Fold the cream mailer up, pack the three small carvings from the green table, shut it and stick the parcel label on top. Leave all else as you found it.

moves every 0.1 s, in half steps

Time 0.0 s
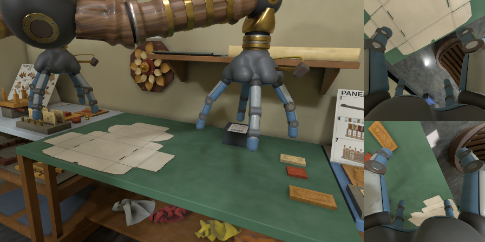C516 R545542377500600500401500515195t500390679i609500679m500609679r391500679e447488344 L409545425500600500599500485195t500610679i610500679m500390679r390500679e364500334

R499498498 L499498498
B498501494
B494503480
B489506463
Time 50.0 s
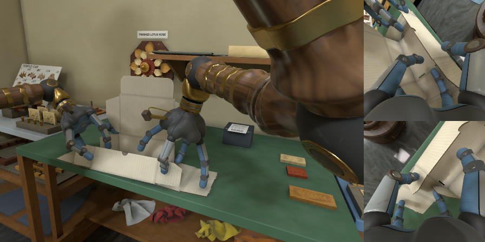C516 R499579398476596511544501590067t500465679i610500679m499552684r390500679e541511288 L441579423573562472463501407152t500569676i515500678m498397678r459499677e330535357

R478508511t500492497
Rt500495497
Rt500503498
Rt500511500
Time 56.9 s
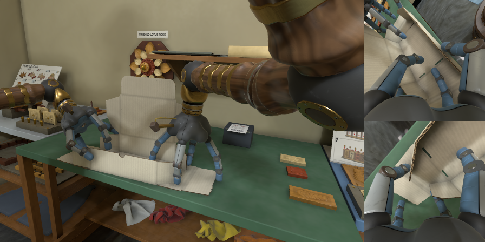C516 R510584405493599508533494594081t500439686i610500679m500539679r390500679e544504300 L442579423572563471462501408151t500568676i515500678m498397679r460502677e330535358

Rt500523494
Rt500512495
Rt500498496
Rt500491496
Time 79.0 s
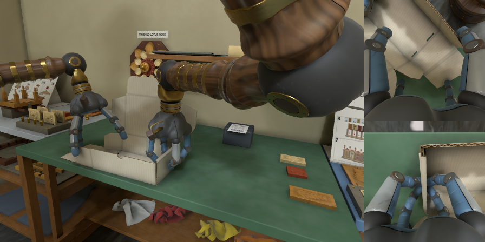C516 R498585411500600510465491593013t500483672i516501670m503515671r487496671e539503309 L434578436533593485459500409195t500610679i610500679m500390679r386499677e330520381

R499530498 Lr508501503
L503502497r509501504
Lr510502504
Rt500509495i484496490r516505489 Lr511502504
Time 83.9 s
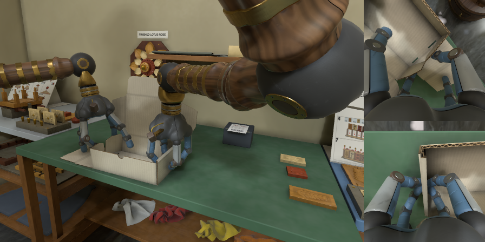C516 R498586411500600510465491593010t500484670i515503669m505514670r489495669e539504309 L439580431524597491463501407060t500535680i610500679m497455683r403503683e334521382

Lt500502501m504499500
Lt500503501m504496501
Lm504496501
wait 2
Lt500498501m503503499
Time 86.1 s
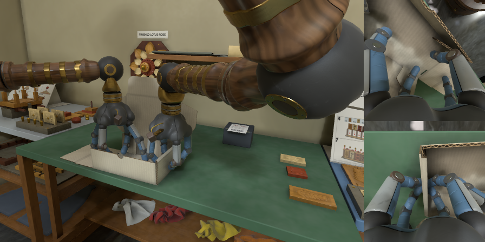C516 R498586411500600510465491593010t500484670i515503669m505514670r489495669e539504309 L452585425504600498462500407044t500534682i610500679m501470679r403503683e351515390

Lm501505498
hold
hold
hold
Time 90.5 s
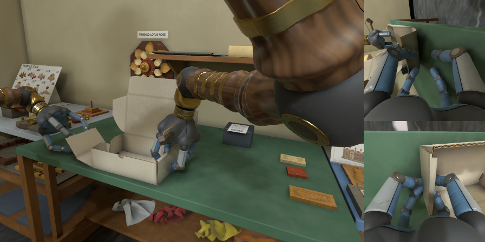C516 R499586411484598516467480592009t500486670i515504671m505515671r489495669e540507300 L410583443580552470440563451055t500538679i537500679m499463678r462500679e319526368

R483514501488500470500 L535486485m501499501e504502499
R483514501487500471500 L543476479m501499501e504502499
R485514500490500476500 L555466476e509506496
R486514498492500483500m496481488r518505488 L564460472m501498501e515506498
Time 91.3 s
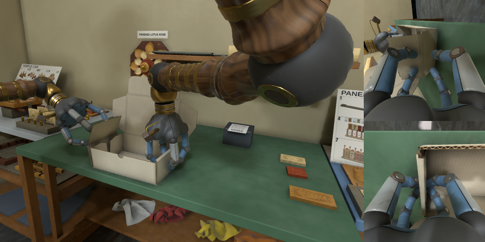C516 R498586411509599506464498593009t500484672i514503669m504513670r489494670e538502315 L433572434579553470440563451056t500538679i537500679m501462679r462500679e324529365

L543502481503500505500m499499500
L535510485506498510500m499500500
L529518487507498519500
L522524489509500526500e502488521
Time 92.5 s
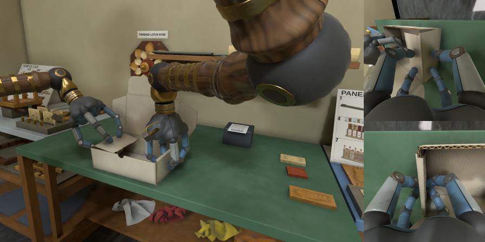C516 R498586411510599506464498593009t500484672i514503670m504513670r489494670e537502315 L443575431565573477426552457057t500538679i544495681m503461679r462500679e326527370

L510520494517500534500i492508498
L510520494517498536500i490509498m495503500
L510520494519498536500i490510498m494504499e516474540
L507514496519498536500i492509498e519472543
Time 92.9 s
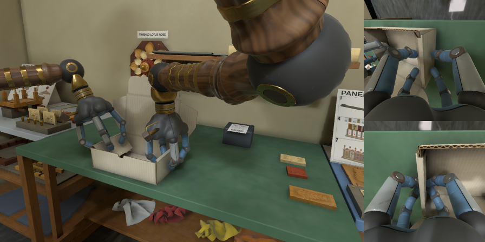C516 R498586411509599505464498593009t500484672i514503670m504513670r489494670e537502315 L444579430545588487415537462055t500538679i536502679m498463679r462501679e328523377

R491514495 L505508495517498534500i495505498m501500500e525474542
L505512495516496532500e531476538
L505514497516496532500i498502499m502499500
L505514495516498532500i500501500m501499500
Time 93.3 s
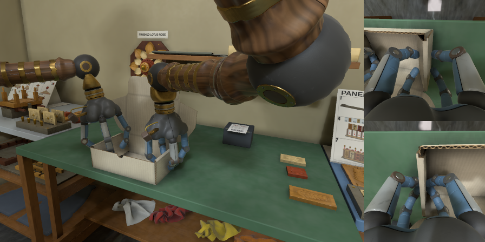C516 R497586411509599506464498593009t500484672i514503670m504513670r489494670e537502315 L445582430523597498409520463055t500538679i534504678m499463679r462500679e334518385

L505514495515498529500i501500500
L503508497510498517500i501500501
L498502499504500507500i501499501
Li501499501
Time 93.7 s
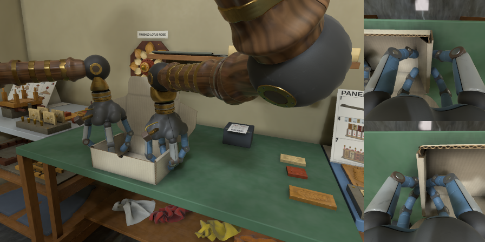C516 R497586411509599506464498593009t500484672i514503670m504513670r489494670e537502315 L445583429511599504408512463056t500538679i536502679m500463679r462500679e340515389

L498500499i501499500
Lt500497500i500499500m500502500r503500500
L498500499t500495500m500505500r505500500
Lt500495500r505500500
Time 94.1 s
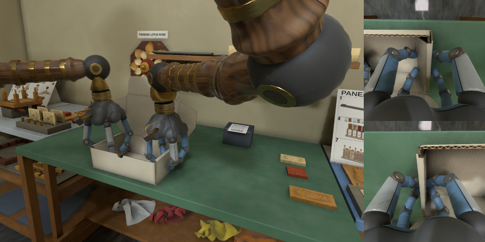C516 R497586411509599506464498593009t500484672i514503670m504513670r489494670e537502315 L445583429511599504408512463050t500535679i537500679m500465679r465500679e340515389

L498502501502500501500t500501500m500505500r506500500
L498502501t500495498i493500497m500506497r507500497
L496500499t500485493i478500490m500521490r521500489
L496500499499500502500t500475487i465500481m500533480r533500480
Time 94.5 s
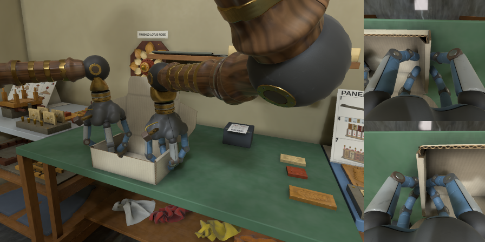C516 R497586411509599506464498593009t500484672i514503670m504513670r489494670e537502315 L444584430511599504408511463030t500527676i524500674m501477674r475502675e340515389

Lt500476487i469501482m499531481r534499479
L501498498t500480489i481502490m498521488r527497484
L503498497500500500500t500484491i490503496m497513494r521494487
L503498497502500501500
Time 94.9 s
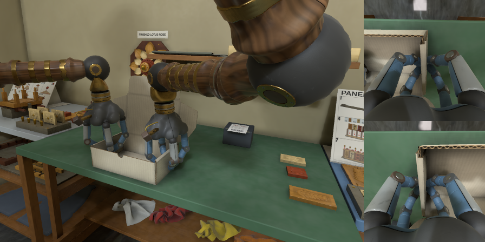C516 R498586411509599506464498593009t500484672i514503670m504513670r489494670e537502315 L444584430509599505408510463012t500519673i513499669m502488669r485505671e340515389

L501498496t500484490i490504494r519493487
L501498496500500500500i490505494m496513492r519492487
hold
L501498498500500500500m495513492
Li490506495r520491487
L499498498500500500500
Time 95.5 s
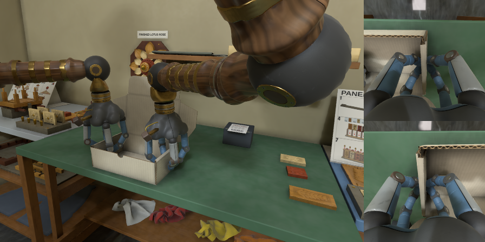C516 R497586411509599506464498593009t500484672i514503670m504513670r489494670e537502315 L443584430508599505408510463012t500519673i513499670m502488670r485505671e340515390

L499498498499500502500t500484489i491507494r520491486
hold
L498498499i490509494m494513492r520491485
L498498499502500501500i491509494m493513492r520490485
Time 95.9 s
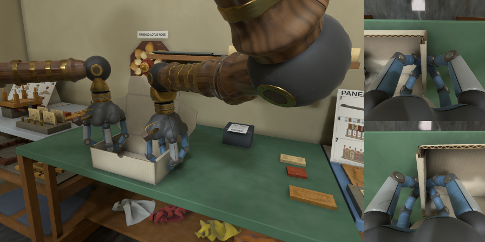C516 R497586411509599506464498593009t500484672i514503670m504513670r489494670e537502315 L443584430508600505407509463011t500518673i513499670m502487670r486504672e340514390

L496498499t500484489
Li491510494
Lm492513492r520489485
L498498501i491511495
hold
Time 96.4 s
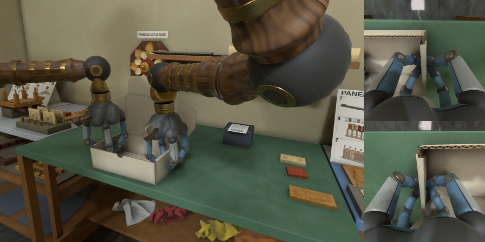C516 R497586411509599506464498593009t500484672i514503670m504513670r489494670e537502315 L443584430507600506407509463011t500518672i514499670m502487670r486504672e340514390

Li491512495m491513492
Lt500484489r520488485
L498504499
L498510499i491513495m490513492r521487484
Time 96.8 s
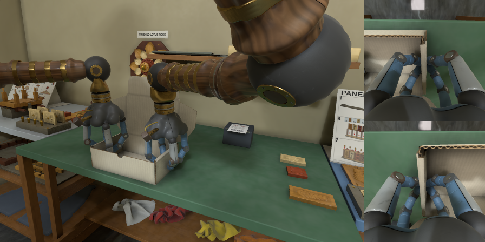C516 R497586411509599506464498593009t500484672i514503670m504513670r489494670e537502315 L443584430507600506407509463011t500517672i514499670m502487670r486504671e340514390

L496514499
L496518499i491514495
L498524499
L498530499t500488493i484502489m498517488r519496487
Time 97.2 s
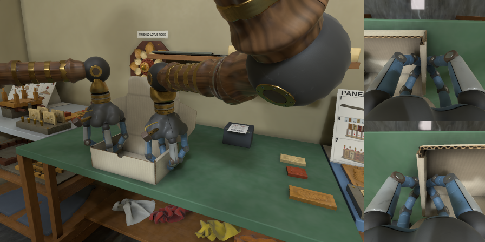C516 R497586411509599506464498593009t500484672i514503670m504513670r489494670e537502315 L443585431507600507408509463010t500517672i515499670m503487670r487504671e340515389

L498534499
L499536498
hold
Lt500491495r515495490
L499528496
hold
Rt500509495i487498492m497486491r514504490 Lt500493496i487502492m497513492r512496492
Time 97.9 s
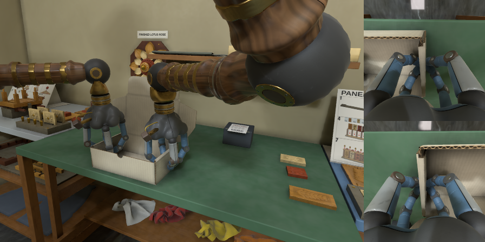C516 R497586411509599506464498593009t500484672i514503670m504513670r489494670e537502315 L443586431507600507407509463008t500515670i515497669m504487669r489505669e340515389

R495512496t500503498i495499497m499495497r505502497 L499524496t500498499i495501498m499505498r504499498
R495510496t500499500i501500500m500501500r499500500 L499520496t500501500i500500501m500500501r499500500
R495506496t500499500m500501500r499500500 L499514496t500502500i501500500m500499500
R495500496t500498500i502500500m500501500r498500500 L499500496t500502500i501500499m500499499r498500500e503494505
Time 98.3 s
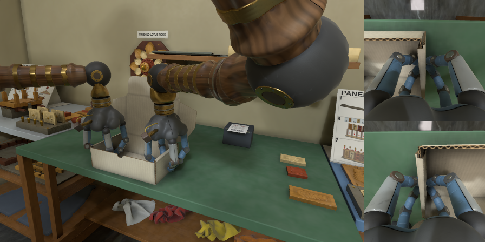C516 R497587411510599505464499593014t500482672i516503670m504515671r487494671e537502315 L443588431507600506407508463013t500517671i517497671m505485670r487505669e340516389

R495494495t500498500i502500500m500502500r498500500 L499492496t500502500i502500499m500499499r498500500
R497492495t500493501i507500502m499508502r491502502 L499490496t500507502i507501502m499493502r490499503
Rt500480505i519499506m497521506r475504506 L499492496500500500500t500520506i521502506m497479506r476496507
Rt500477506i522498507m497524507r474505507 Lt500524506i521502507m496476507r476496507
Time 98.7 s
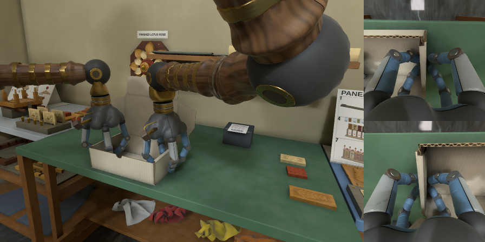C516 R497586411510599505464499593042t500467676i529502674m502529675r471497675e537502315 L443587430507600506407509463041t500532675i530498674m503471674r471503674e340515389

Rt500485504i517498506m497518505 Lt500516504i516502505r482497505
Ri510498503m498510502r491502502 Lt500506502i509501503m498490503r490498503
Rm499504501r496501501 Lt500501501i505501502r495499502
Rm500502501r497501501 Lt500501501
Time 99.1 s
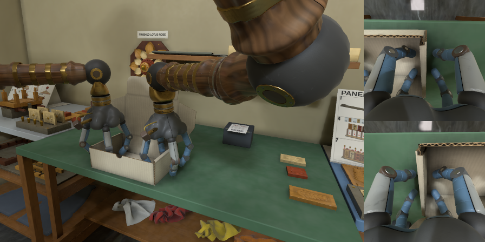C516 R497586411510599505465499593066t500457678i542500678m500542678r458500678e537502315 L443587430507600506407508463066t500543678i543500679m500458678r458500678e340515389

R497486495499498502500i502500501 L499486498
R496464491501498504500m500501500 L497462495498500501500m500499501r499500500
R494440484500498508500t500499500e521484491 L496438493497498503500
R493426479497498512500e526478491 L496424493496498505500
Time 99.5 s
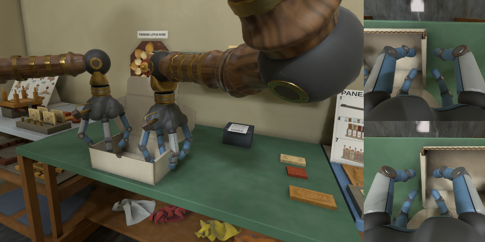C516 R496579409506600505463497593067t500457678i544500679m500543679r457500679e540500313 L442579430506600505408507463068t500544679i543500679m500457679r457500678e340513391

R504428478497498512500e525480486 L489428495496500505500
R520444474497498510500e524482480 L474442505495500505500
R528470475496498507500 L464470509
R528498481 L468498510498500501500
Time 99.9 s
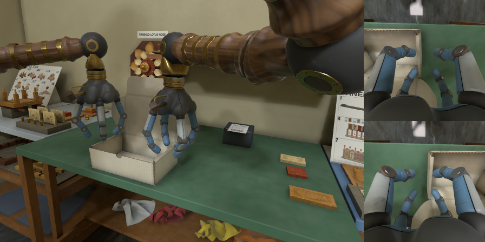C516 R500567404499600503462497592068t500456678i544500679m500544679r457500679e546496308 L437567430503600502408504462068t500544679i543500679m500456679r457500678e337509395

R517516490 L479516507498500501500
R507518496 L491518504
R502518499 L496518501
R502522499 L498522499
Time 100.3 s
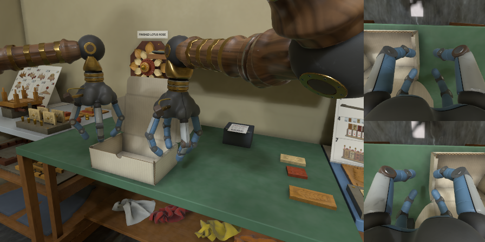C516 R501569403497600503462497592068t500456678i544501678m500544678r457500679e546497306 L435569431504600500408504462068t500544679i543499678m500456679r457500678e336509394

R502522501 L498524501i501502501
R502522501i500498502m500500501
Li501502502
hold
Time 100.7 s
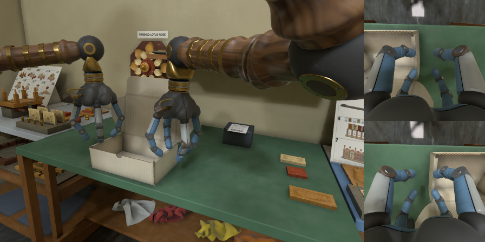C516 R501569403496600503462496592067t500456678i544501678m500543678r457500679e546498306 L435569431505600500408504462067t500544679i544499677m500457678r457500678e336510393

Ri501498502 Li501502503
Lm500499501
Rt500498501i503498503m500504502r497500500
R501504496t500492501i510498503m500511502r492500500 L496504499i501502503
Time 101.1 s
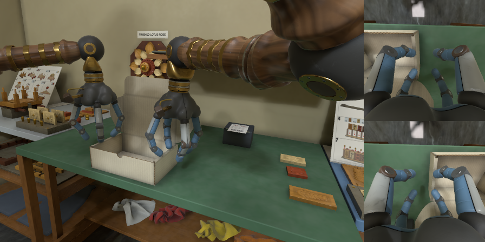C516 R501569403496600503462496592069t500455679i544501678m501543678r455500679e546498306 L435569431505600499408504462068t500544679i544499678m500456678r457500678e336510393

R502480494t500487500i518498503m500519502r487500500 L495482496e501486513
R511466484t500484500i526497502m499526500r484500500 L480466497505512504500
R525458470499500496500t500488499i518500499m499516499r487500500 L457460498506526502500
R535468458t500493500i505501499m500505499r492500500 L444468499502534499500i499499499
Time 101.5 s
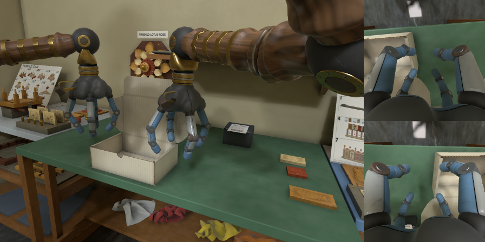C516 R505564400498600502462497593108t500439679i566499680m500566679r440500679e549496303 L431564432503600501404503471068t500544679i545501681m500456679r457500678e331507395

R540482455i498501499m500498500r496500500e523488463 L440482500501538496500
R545494459m500497500e521488462 L441490502501538496500i499499499
R548496462498500499500 L444492501502538499500
R554500463 L445492497502538499500
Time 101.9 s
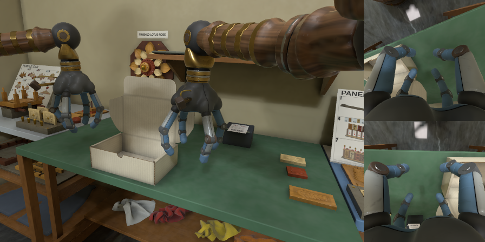C516 R516561390499600502462498593109t500436679i565500679m500565679r436500679e554494292 L417561431506600502400506503068t500544679i543500679m500456679r457500678e317504393

R558502462 L446492491501538498500
R562506463 L449490483501536498500
R568512465498498499500 L452490478501536498500
R572516466e514488464 L453492476501538498500e451478490
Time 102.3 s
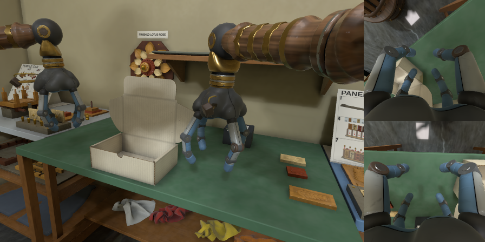C516 R531564383499600501461498592109t500436679i565500679m500564679r436500679e557493282 L406559428509600501405508531068t500544679i543500679m500456679r457500678e305501389

R574516467e514486464 L455492475501538498500e451474490
R572516466 L455490475501538498500
R571514468 L455490475501538498500
R573514469 L453492474501538498500
